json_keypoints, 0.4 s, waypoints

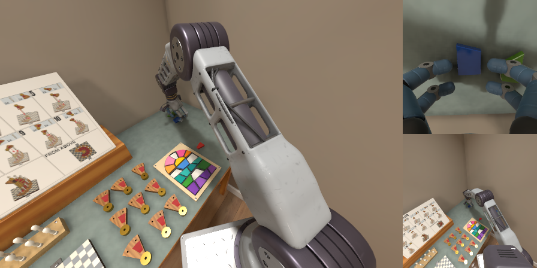R 1000 172 816, 11 -13 -99, 78 63 0, 45, tips 19 -30 132, 18 31 131, -18 31 132, -18 -31 131. Base. Head -12 44. Camera 313 173 1322, 70 -15 -70, -21 -98 0
{"arm": {"points": [986.7, 187.7, 933.8, 974.6, 151.6, 815.4, 1025.3, 192.9, 815.7], "thumb": [18.6, -30.4, 131.6], "index": [18.4, 30.9, 131.3], "middle": [-18.4, 31.0, 131.6], "ring": [-18.4, -30.6, 131.4]}, "base": [0.0, 0.0, 0.000], "head": [-0.209, 0.769]}

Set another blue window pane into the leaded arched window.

{"arm": {"points": [985.8, 188.0, 925.8, 986.0, 161.9, 807.5, 1012.0, 183.1, 807.6], "thumb": [18.6, -20.6, 130.7], "index": [18.4, 13.1, 130.6], "middle": [-18.4, 14.3, 130.9], "ring": [-18.4, -13.8, 130.7]}, "base": [0.0, -0.1, 0.000], "head": [-0.207, 0.769]}
